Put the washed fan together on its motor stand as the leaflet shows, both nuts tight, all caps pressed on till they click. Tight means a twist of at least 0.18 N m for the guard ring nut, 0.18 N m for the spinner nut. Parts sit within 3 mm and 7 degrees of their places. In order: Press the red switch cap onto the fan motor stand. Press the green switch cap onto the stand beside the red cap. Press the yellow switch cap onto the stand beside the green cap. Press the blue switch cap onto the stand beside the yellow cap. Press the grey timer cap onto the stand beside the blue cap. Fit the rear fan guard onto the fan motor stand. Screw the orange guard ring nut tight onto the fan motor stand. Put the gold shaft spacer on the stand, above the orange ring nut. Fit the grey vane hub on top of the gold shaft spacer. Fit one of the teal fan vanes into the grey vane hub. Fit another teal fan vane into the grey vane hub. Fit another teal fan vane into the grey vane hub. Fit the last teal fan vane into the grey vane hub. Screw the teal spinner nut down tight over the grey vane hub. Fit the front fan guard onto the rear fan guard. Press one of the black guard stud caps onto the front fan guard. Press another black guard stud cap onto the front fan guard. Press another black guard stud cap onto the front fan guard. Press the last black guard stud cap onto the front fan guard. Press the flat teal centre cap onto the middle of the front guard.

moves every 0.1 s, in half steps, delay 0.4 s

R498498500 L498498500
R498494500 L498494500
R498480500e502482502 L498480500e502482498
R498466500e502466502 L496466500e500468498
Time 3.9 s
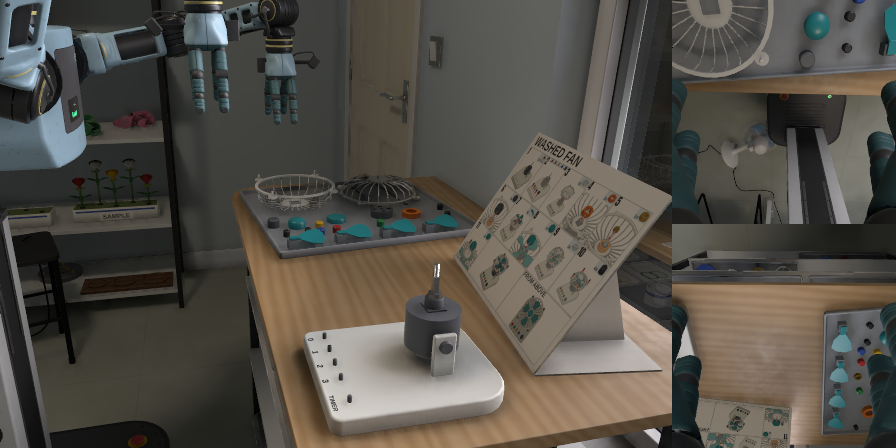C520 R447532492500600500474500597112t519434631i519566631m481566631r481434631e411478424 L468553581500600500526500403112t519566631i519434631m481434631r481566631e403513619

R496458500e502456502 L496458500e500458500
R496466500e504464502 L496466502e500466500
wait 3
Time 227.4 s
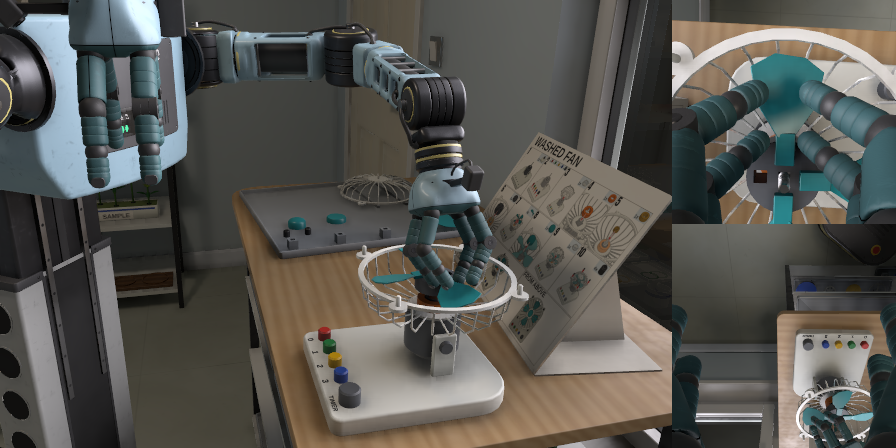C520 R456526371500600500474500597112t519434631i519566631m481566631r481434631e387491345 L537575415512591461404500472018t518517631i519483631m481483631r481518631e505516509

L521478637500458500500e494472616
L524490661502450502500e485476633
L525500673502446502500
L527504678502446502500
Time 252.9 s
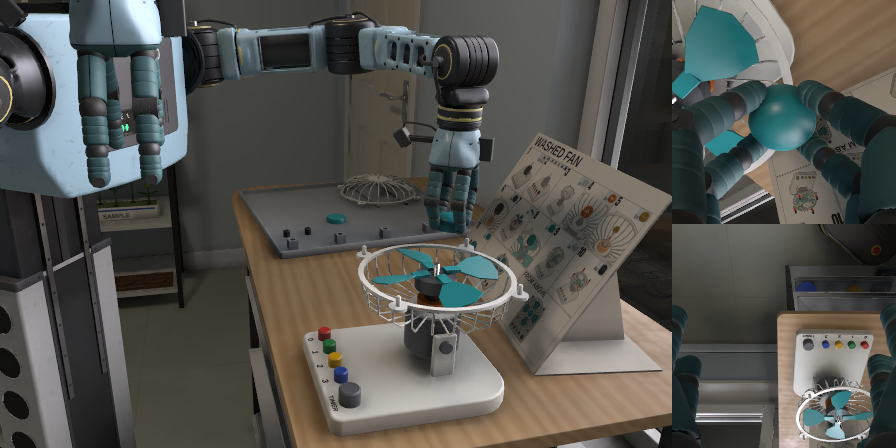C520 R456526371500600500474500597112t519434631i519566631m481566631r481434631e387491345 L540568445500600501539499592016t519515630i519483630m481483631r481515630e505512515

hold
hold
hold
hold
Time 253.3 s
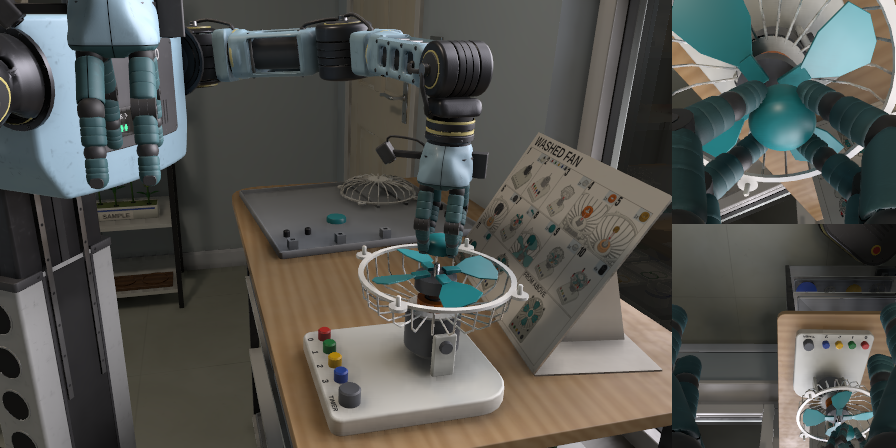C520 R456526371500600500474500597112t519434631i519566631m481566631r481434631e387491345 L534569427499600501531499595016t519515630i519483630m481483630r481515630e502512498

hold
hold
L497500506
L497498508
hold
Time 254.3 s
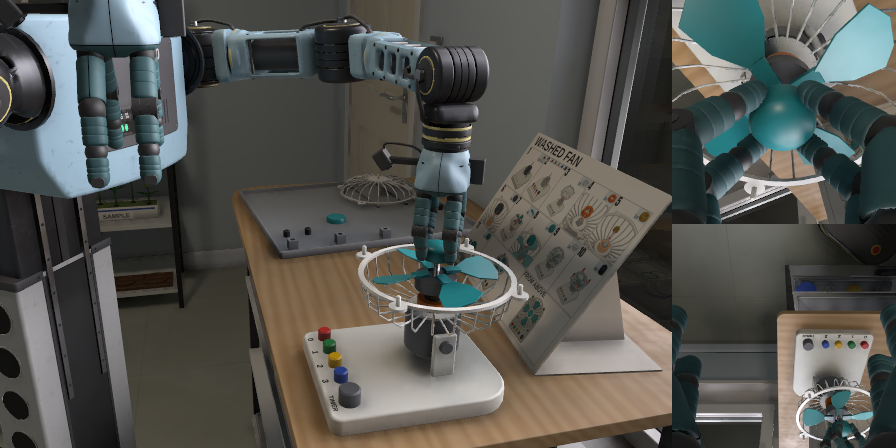C520 R456526371500600500474500597112t519434631i519566631m481566631r481434631e387491345 L534570426500600500531500595016t519515630i519483630m481483630r481515630e502513496

L496516502i501517493m501518493r501483493
L498516502i501517493m501518493r501483493
L498514502i501517493m501518493r501483493
L498510502i501517493m501518493r501483493
L498508502i501517493m501518493r501483493
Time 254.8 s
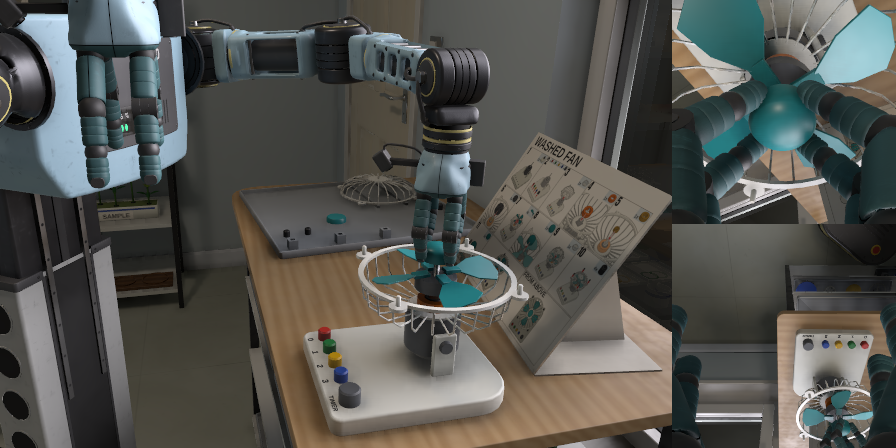C520 R456526371500600500474500597112t519434631i519566631m481566631r481434631e387491345 L533571426500600500531500595016t519515630i519483630m481483631r481515630e502513496

L498508504i501517493m501518493r501483493
Li501517493m501518493r501483493
Li501517493m501518493r501483493
Li501517493m501518493r501483493
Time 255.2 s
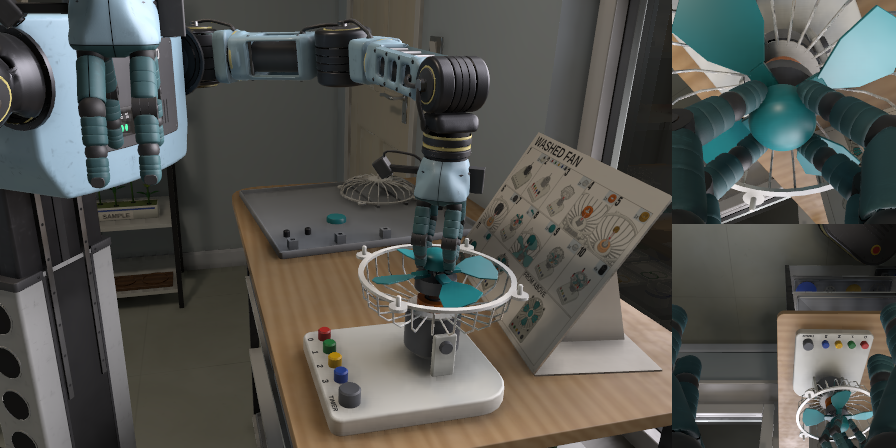C520 R456526371500600500474500597112t519434631i519566631m481566631r481434631e387491345 L533573426499600500531500595016t519515630i519483630m481483631r481515630e502515496

Li501517493m501518493r501483493
Li501517493m501518493r501483493
Li501517493m501518493r501483493
L496500504500508500500i501517493m501518493r501483493
L496500502500546500500i501517493m501518493r501483493
L498500502500590500500i501517493m501518493r501483493
L498500502500628500500i501517493m501518493r501483493
L496500502500646500500i502517493m502518493r502483493
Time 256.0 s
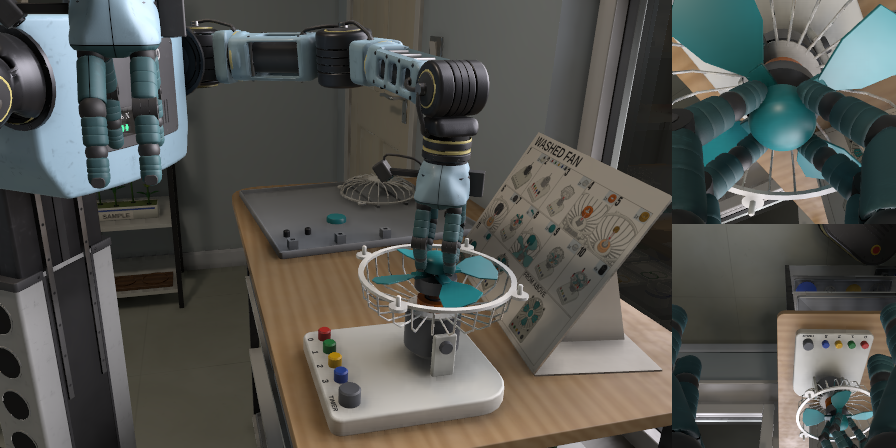C520 R456526371500600500474500597112t519434631i519566631m481566631r481434631e387491345 L534574426500600500531500595016t519515630i519483630m481483631r481515630e502515496

L496500502500654500500i502517493m502518493r502483493
L496500502502658500500i502517493m502518493r502483493
L496500502502660500500i502517493m502518493r502483493
L496500502500660500500i502517493m502518493r502483493
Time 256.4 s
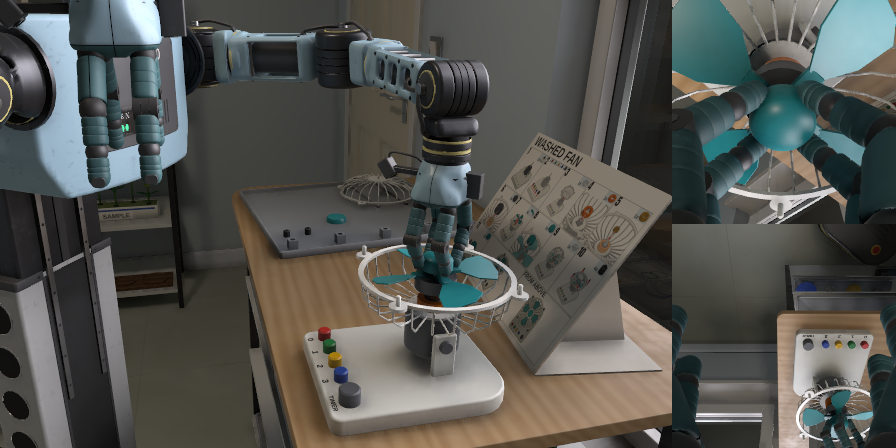C520 R456526371500600500474500597112t519434631i519566631m481566631r481434631e387491345 L534574426500600500560500580016t519515630i519483630m481483631r481515630e502515496

L496500502500658500500i502517493m502518493r502483493
L496500502500658500500i502517493m502518493r502483493
L496500502500658500500i502517493m502518493r502482493
L496500504500660500500i502517493m502518493r502483493
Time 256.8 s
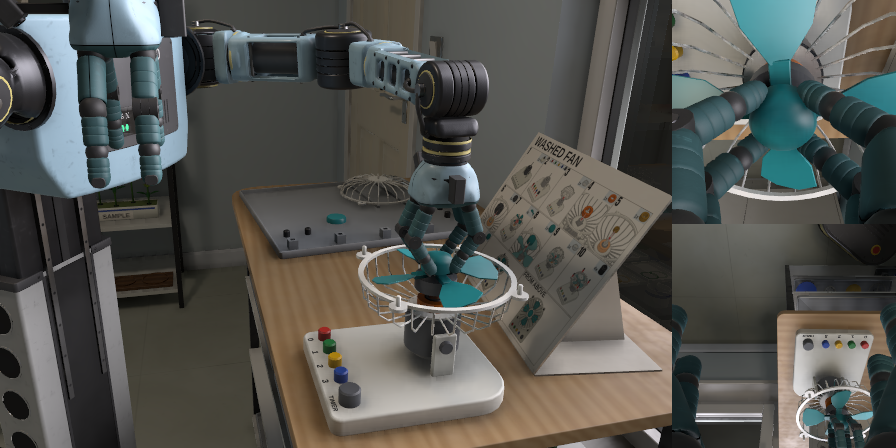C520 R456526371500600500474500597112t519434631i519566631m481566631r481434631e387491345 L534574426500600501599500512016t519515630i519483630m481483631r481515630e502516495

L494500503500660500500i502517493m502518493r502483493
L494500503500660500500i502517493m502518493r502482493
L494500503500658500500i502517493m502518493r502482493
L496500504500658500500i502517493m502518493r502483493
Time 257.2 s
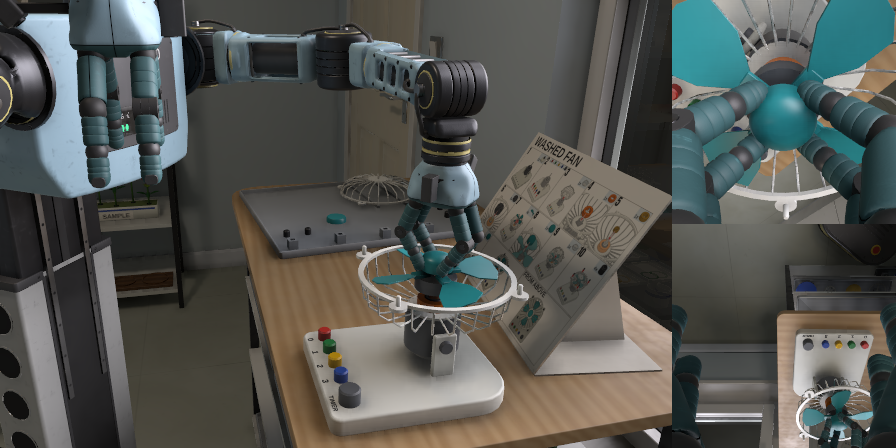C520 R456526371500600500474500597112t519434631i519566631m481566631r481434631e387491345 L534574425501600500576500435016t519515630i519483630m481483631r481515630e502516495

L496500504500658500500t499490497i502517493m502518493r502483493
L496500504500658500500i502517493m502518493r502483493
L496500504500658500500i502517493m502518493r502483493
L495500506500660500500i502517493m502518493r502483493
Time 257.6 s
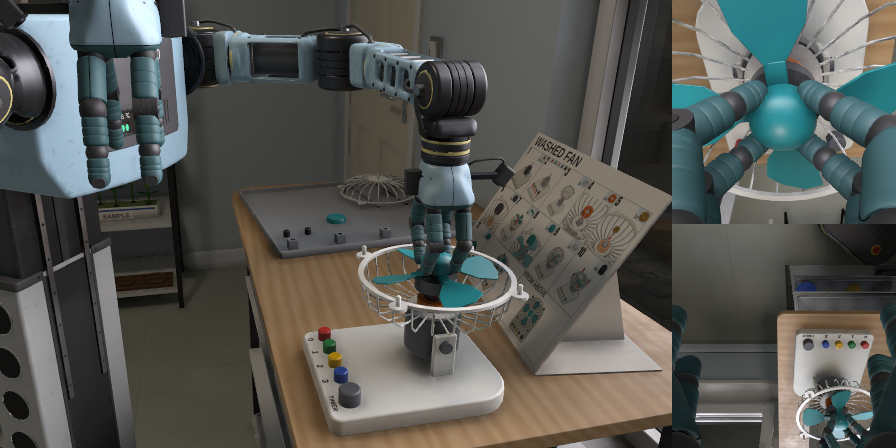C520 R456526371500600500474499597112t519434631i519566631m481566631r481434631e387491345 L533574425500600500504500400016t519515630i519483630m481483631r481515630e502516496

L495500506498660500500t499490496i502517492m502518492r502483492
L495500506498660500500i502517492m502518492r502483492
L495500506500658500500i502517492m502518492r502483492
L498500504500658500500i502518492m502518492r502483493
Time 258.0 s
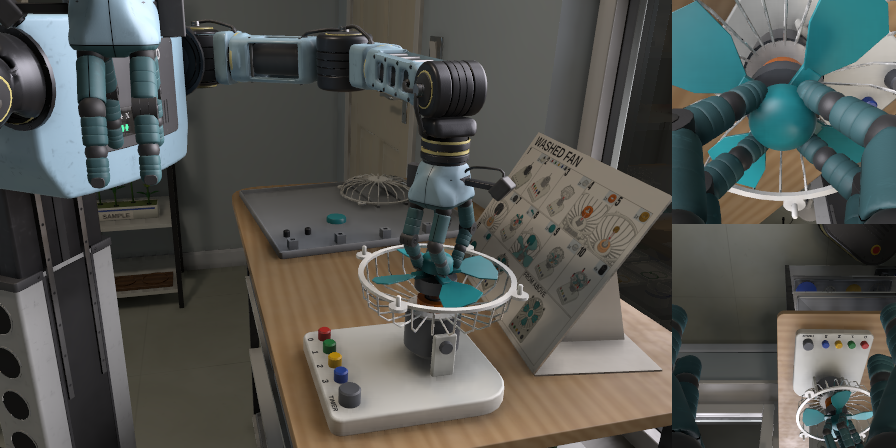C520 R456526371500600500474500597112t519434631i519566631m481566631r481434631e387491345 L533574425500600500430500429016t519515631i519483630m481483631r481515630e502517496

L498500504500658500500i502518492m502519492r502483493
L498500504500652500500i502518492m502519492r502484493
L498500504500612500500i502518492m502519492r502483493
L498500504500568500500i502518492m502519492r502483493
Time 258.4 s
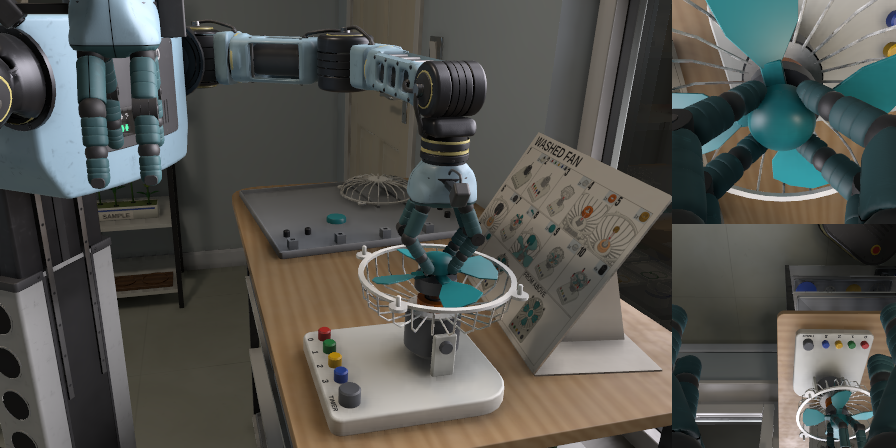C520 R456526371500600500474499597112t519434631i519566631m481566631r481434631e387491345 L533574426500600499400500503016t519515630i519482630m481483631r481515630e502517497

Li502518492m502519492r502483493
Li502518492m502519492r502483493
Li502518493m502519492r502483493
Li502518493m502519492r502483493
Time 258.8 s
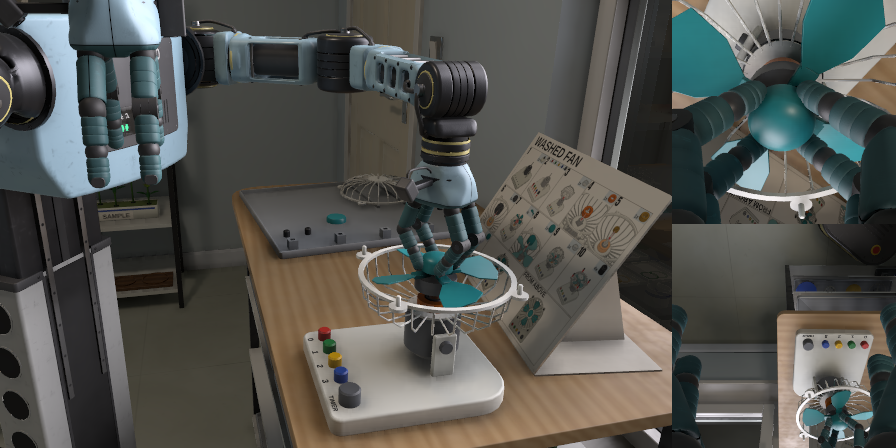C520 R456526371500600500474500597112t519434631i519566631m481566631r481434631e387491345 L533574426500600500431500573016t519515630i519482630m481483630r481515630e502517496

Lt499493498i502513495m502514495r502487495
Lt500498500i501505499m501505499r501496499
Lt500501500i500499500m500499500r500501500
Lt500503500i500497500m500497500r500503500
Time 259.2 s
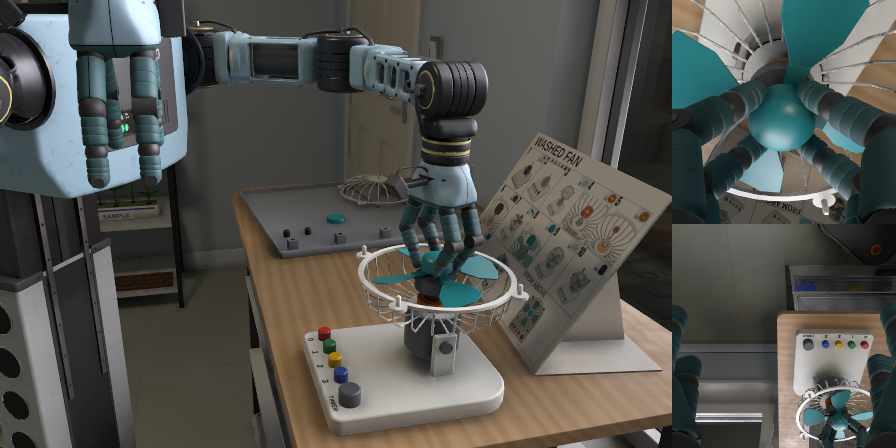C520 R456526371500600500474500597112t519434631i519566631m481566631r481434631e387491345 L533574426500600500442500581016t519515630i519482630m481483630r481515630e502517496

Lt500505500i500495500m500495500r500505500
Lt500510500i500492500m500493500r500509500
Lt500509500i500491500m500492500r500509500
Lt500505500i500496500m500495500r500506500
L498498502500492500500i500500501m500499500
L498498502500454500500
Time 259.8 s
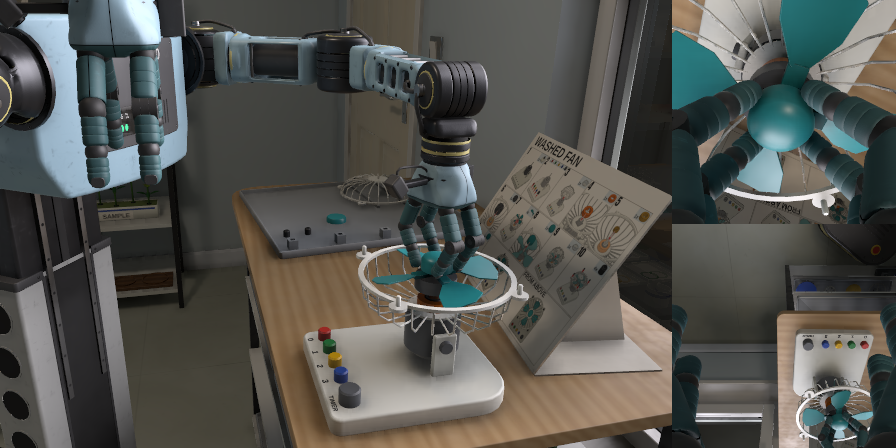C520 R456526371500600500474500597112t519434631i519566631m481566631r481434631e387491345 L533574426499600500442500581024t519519631i519478630m481478631r481519630e502517496

L498498502500408500500
L498498504500372500500i500501500m500501500
L498498504500352500500
L498498504500346500500
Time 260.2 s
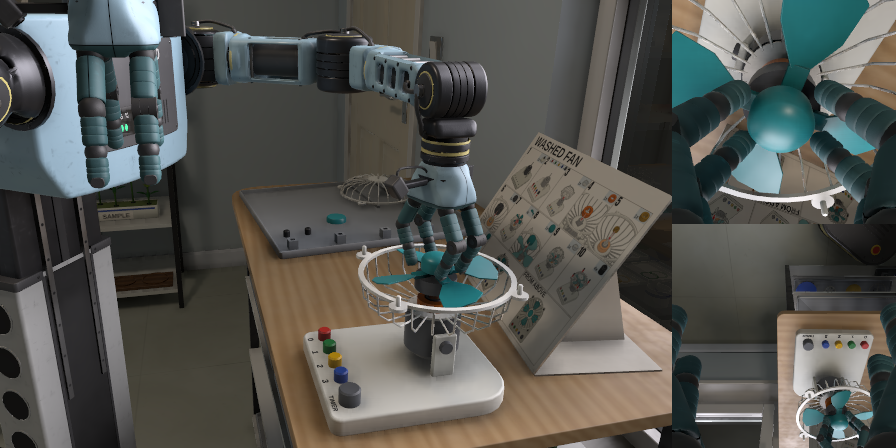C520 R456526371500600500474500597112t519434631i519566631m481566631r481434631e387491345 L533574426499600500440500580036t519526631i519473631m481473631r481526631e502517496

L498496502500344500500
L498496502500342498500
L498496502500342498500
L498498502500342498500
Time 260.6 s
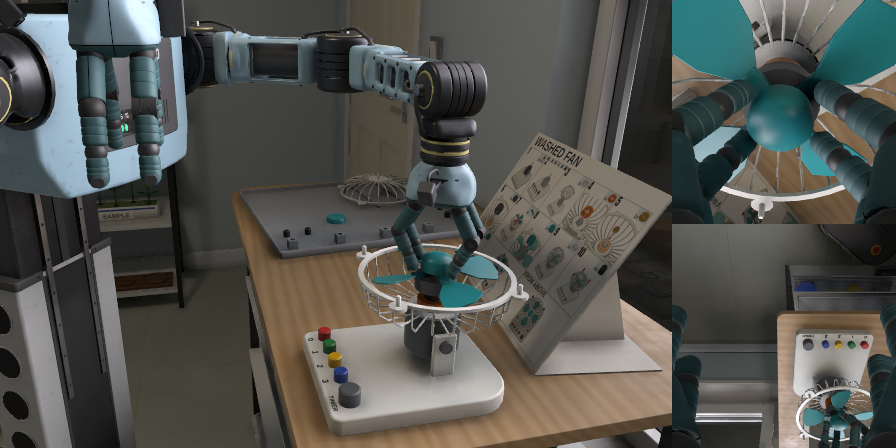C520 R456526371500600500474500597112t519434631i519566631m481566631r481434631e387491345 L533574426499600500404500530035t519525631i519474631m481474631r481526631e502517496

L500498502498342500500
L500498502498342500500
L500498502498342500500e499492494
L498498502500342500500
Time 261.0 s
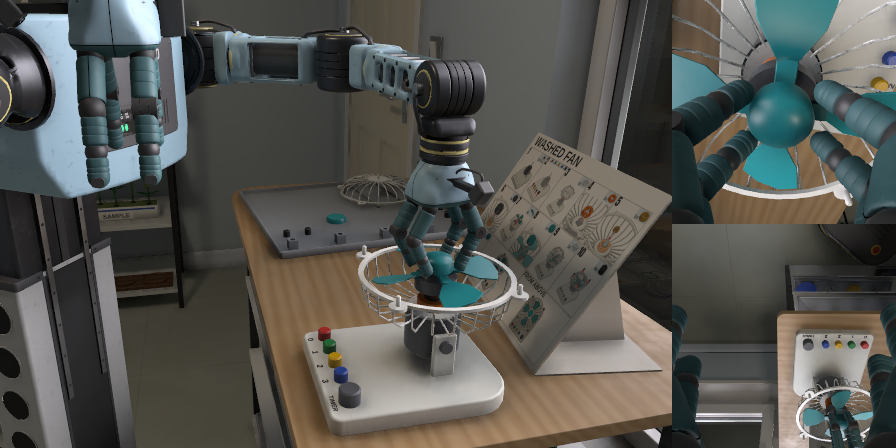C520 R456526371500600500474500597112t519434631i519566631m481566631r481434631e387491345 L533574426500600500413500450035t519525631i519474631m481474631r481526631e502517496

L498498502500342500500
L500496502500342500500
L500496504500342500500
L500496504500342500500
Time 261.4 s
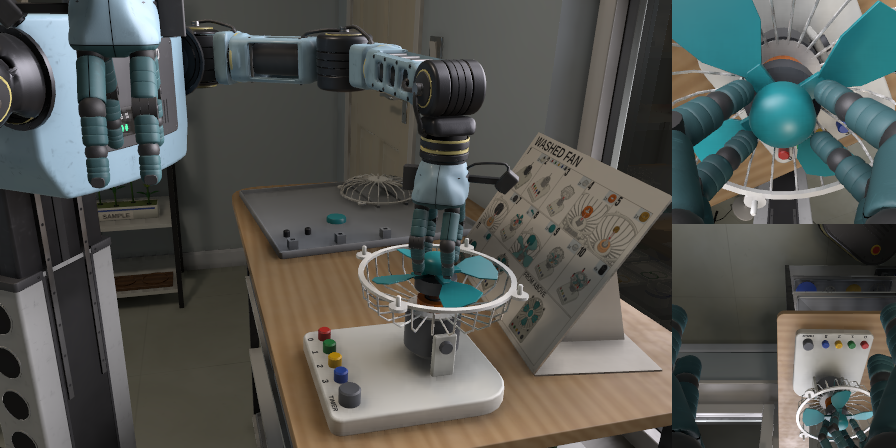C520 R456526371500600500474500597112t519434631i519566631m481566631r481434631e387491345 L533574425501600499478500402035t519525631i519474631m481474631r481526631e502517496

L500498504500342500500
L500498504500342500500
L500498504500342500500
L498498504500342500500
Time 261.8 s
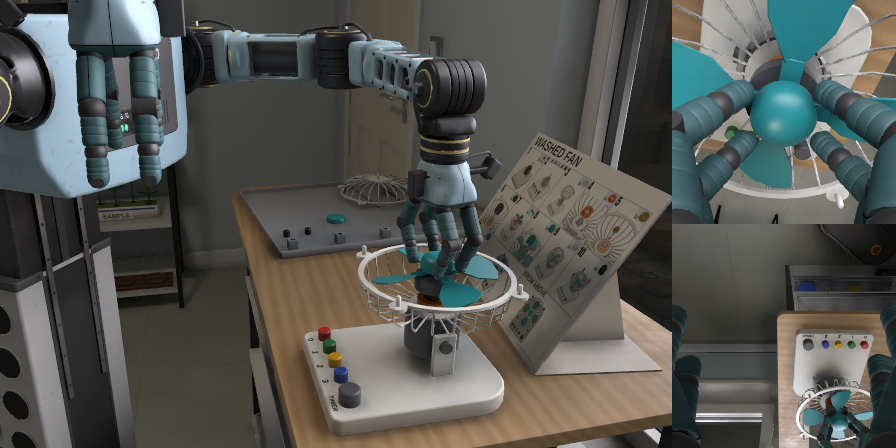C520 R456526371500600500474500597112t519434631i519566631m481566631r481434631e387491345 L533574425501600500557500418035t519525631i519474631m481474631r481526631e502516496

L498498504500342500500
L498498504500342500500
L498496504500342500500
L498496504500342500500
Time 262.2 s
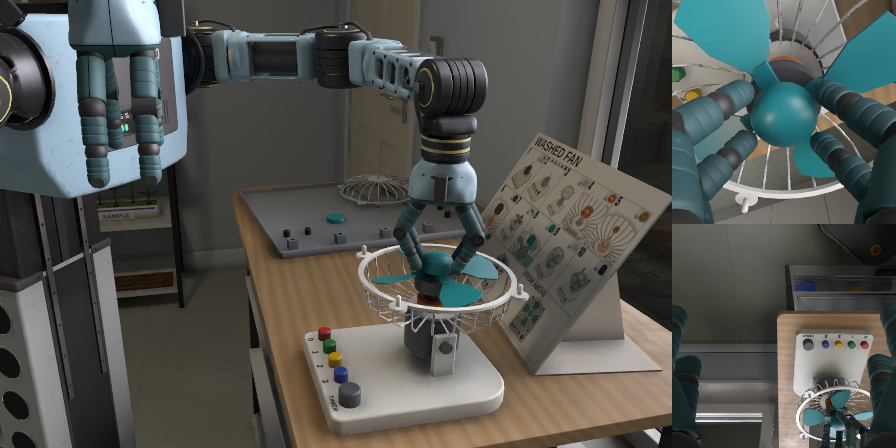C520 R456526371500600500474500597112t519434631i519566631m481566631r481434631e387491345 L534573426500600501599500486035t519525631i519474631m481474631r481526631e502515495

L498496504500350500500
L500498504500388500500
L500498504500432500500
hold
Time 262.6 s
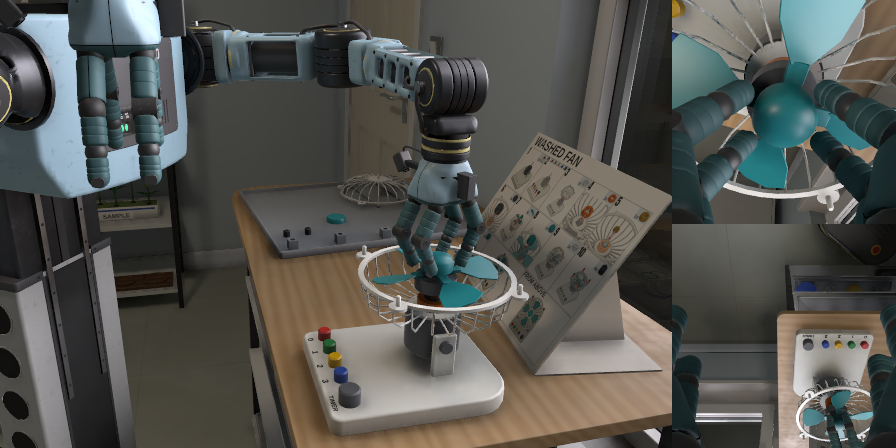C520 R456526371500600500474500597112t519434631i519566631m481566631r481434631e387491345 L533573426500600501577500564035t519525631i519474631m481474631r481526631e502515495

hold
hold
hold
Lt500496500i500505500m500505500r500496500
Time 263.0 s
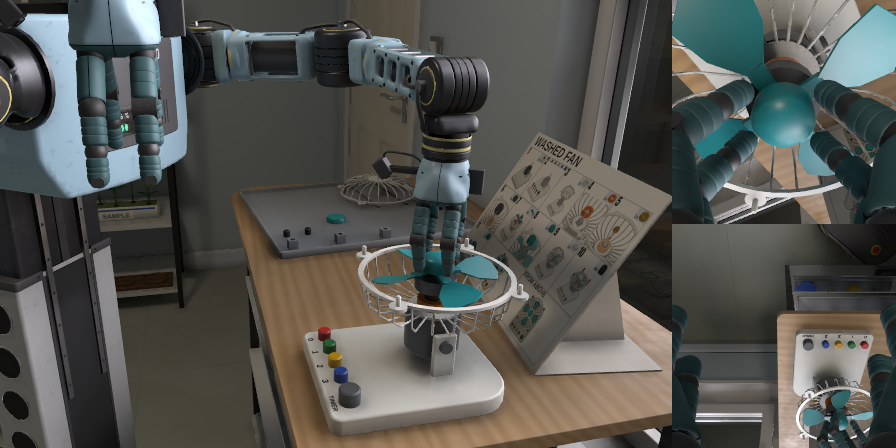C520 R456526371500600500474500597112t519434631i519566631m481566631r481434631e387491345 L533573426500600501530499595035t519525631i519474631m481474631r481526631e502515495

hold
L498500504t500496500i500505500
Lt500496500i500505500m500505500r500496500
Lt500496500i500505500m500505500r500496500
Lt500496500i500505500m500499500
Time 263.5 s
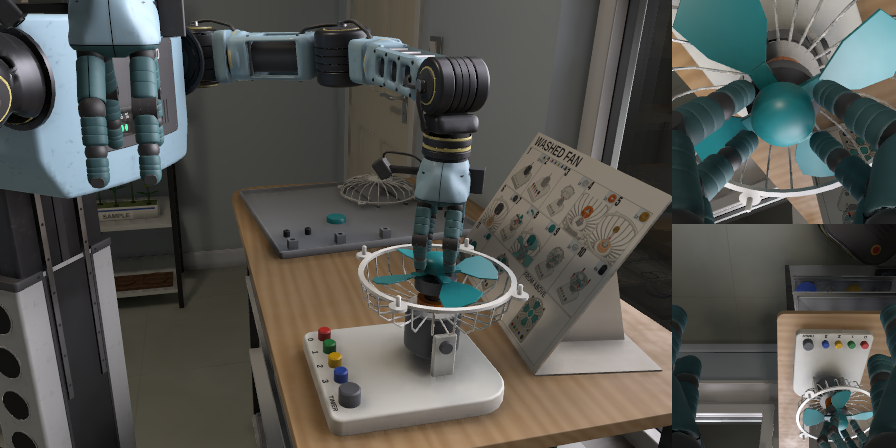C520 R456526371500600500474500597112t519434631i519566631m481566631r481434631e387491345 L533573426499600501527499596031t519524631i519476631m481476631r481525631e502515495

Lt500496501i500499500m500499500r500501501
Lt500499499i500504498m500505498r500497499
Lt500495498i500512496m500514496r500490497
Lt500493496i500516494m500518494r500486495
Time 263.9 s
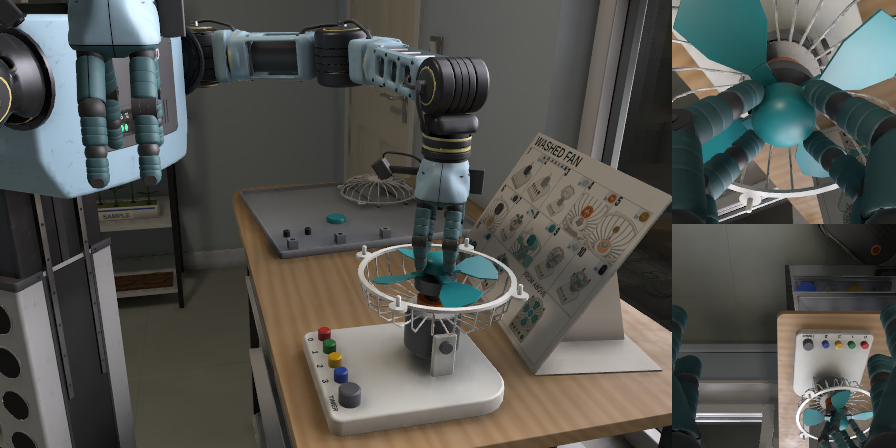C520 R456526371500600500474499597112t519434631i519566631m481566631r481434631e387491345 L533573426499600501527499596022t519519631i519481631m481479631r481521631e502515495

L498498504498508500500t500492497i500516494
L500498504498546500500t499491497i500516494m500517494r500485495
L500496504498590500500
L500496504500628500500t499491497i500517493m500518493r500483494
L500496502500648500500t500490496i500518492m500519492
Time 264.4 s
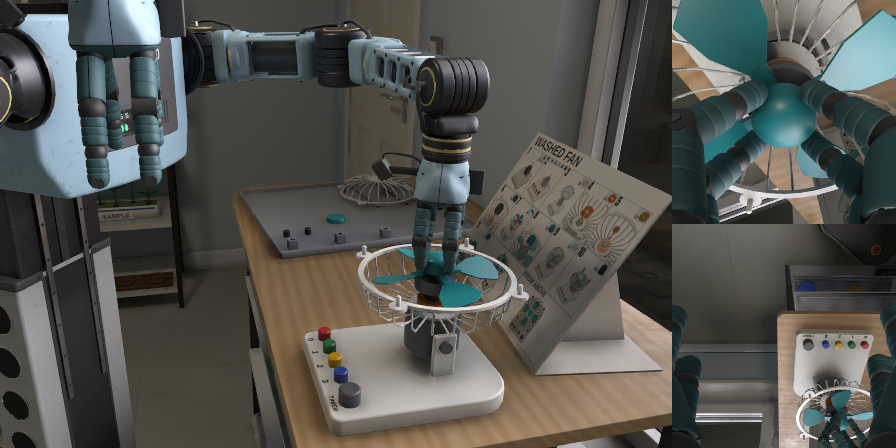C520 R456526371500600500474499597112t519434631i519566631m481566631r481434631e387491345 L533573426499600501528499596018t519517630i519483631m481481631r481519630e502515495

L500498502500654500500
L498498502500658500500
L498496502500658500500
L498496502500658500500
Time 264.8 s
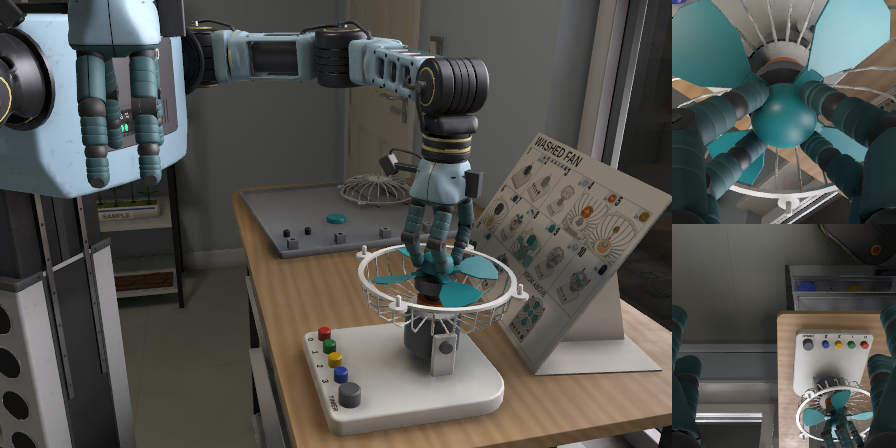C520 R456526371500600500474500597112t519434631i519566631m481566631r481434631e387491345 L533573426500600501566500575017t519517630i519483630m481482631r481519630e502515496

L498496502500658500500
L496496502500658500500
L496496502500658500500
L496496502500658500500
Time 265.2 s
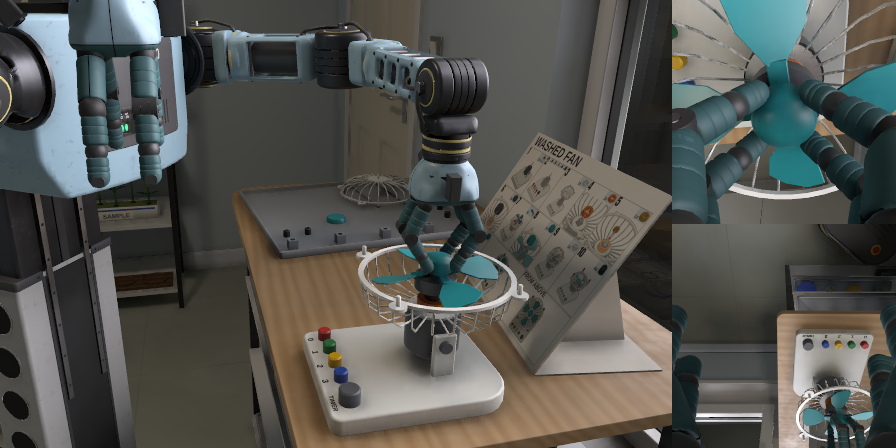C520 R456526371500600500474500597112t519434631i519566631m481566631r481434631e387491345 L533573426500600501600500503017t519516630i519483630m481482631r481519630e502515495

L496496502500658500500
L494496501498660500500
L494496501498660500500
L494496501498660500500
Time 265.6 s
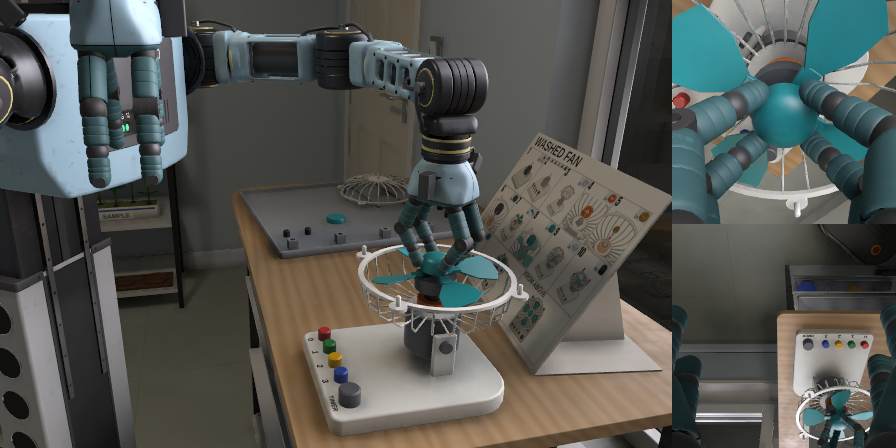C520 R456526371500600500474500597112t519434631i519566631m481566631r481434631e387491345 L534573426500600501570500429017t520516630i519483630m481482630r481519630e502516495

L494496501500658500500
L494496503500658500500
L494496503500658500500
L494496503500658500500
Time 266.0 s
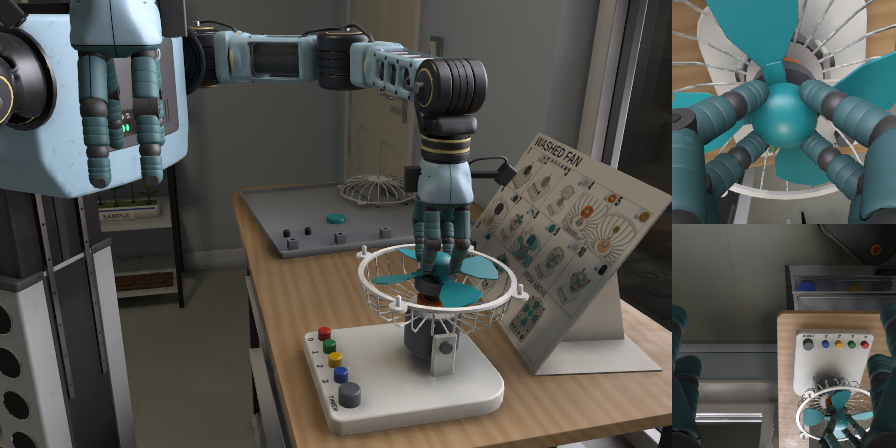C520 R456526371500600500474500597112t519434631i519566631m481566631r481434631e387491345 L534573426501600500494500400017t520516630i519483630m481482630r481519630e502516496

L494496503500658500500
L493496505500660500500
L493496505500660500500
L495496506500660500500
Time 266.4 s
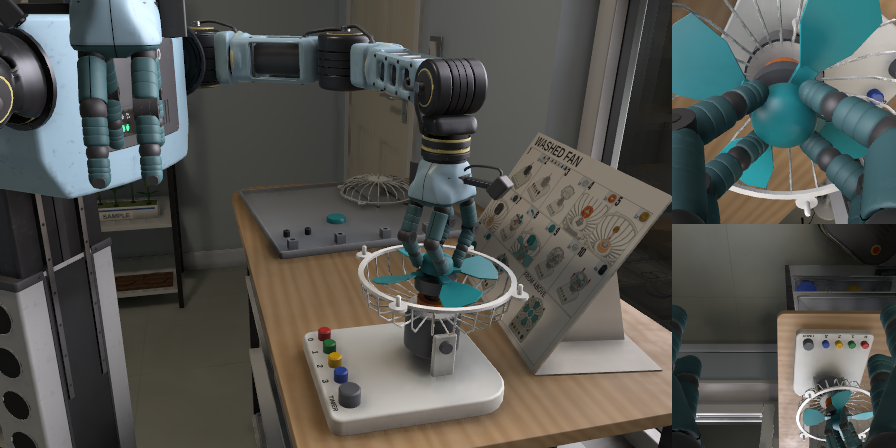C520 R456526371500600500474499597112t519434631i519566631m481566631r481434631e387491345 L534574425501600499423500436017t520516630i519483630m481482630r481519630e502516496

L495496506500658500500
L495496506500650500500
L495496506500612500500
L495496506500568500500
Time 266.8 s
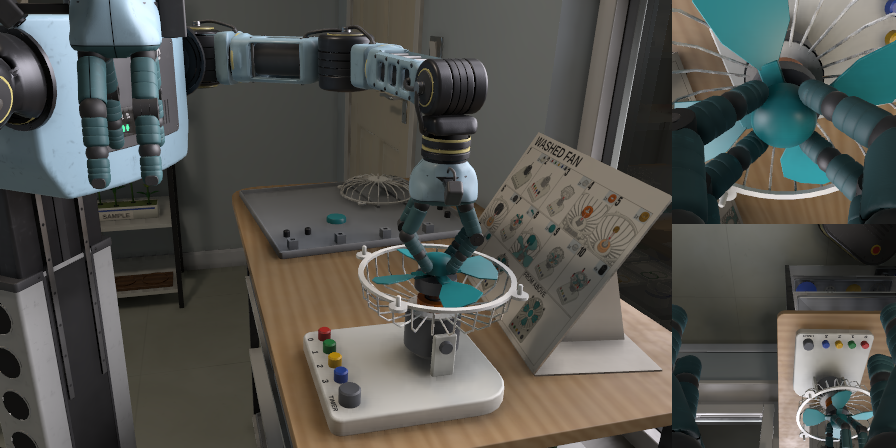C520 R456526371500600501474499597112t519434631i519566631m481566631r481434631e387491345 L533574425500600499401500514017t520516630i519483630m481482630r481518630e502517497

Lt499491497i501518493m501518493r501483493
hold
hold
hold
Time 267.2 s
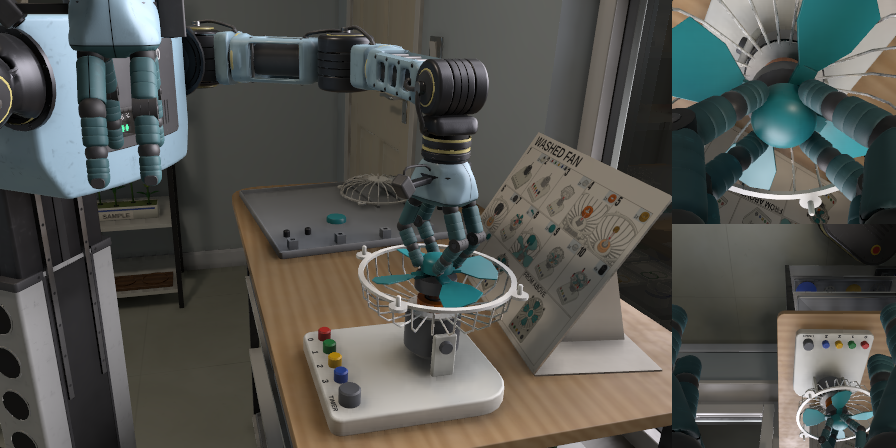C520 R456526371500600500474499597112t519434631i519566631m481566631r481434631e387491345 L533574425500600499435500576017t520516630i519483630m481482630r481518630e502517497

Lt499493498i501514495m501514495r501487496
Lt500498500i500505499m500505499r500496499
Lt500501500i500499500m500499500r500501500
Lt500503500i500497500m500497500r500503500
Lt500505500i500496500m500496500r500505500
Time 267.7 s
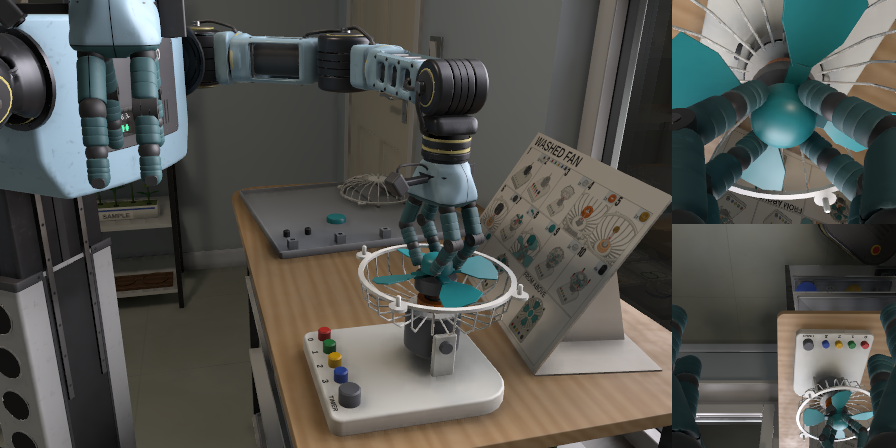C520 R456526371500600500474499597112t519434631i519566631m481566631r481434631e387491345 L533574426499600499442500582017t519516630i519483631m481481631r481518630e502517497

Lt500508500i500494499m500495499r500507500
Li500494499r500505500
Lt499504501i500495500m500496500
L500500502500492500500i500498500m500499500
L500500502500454500500
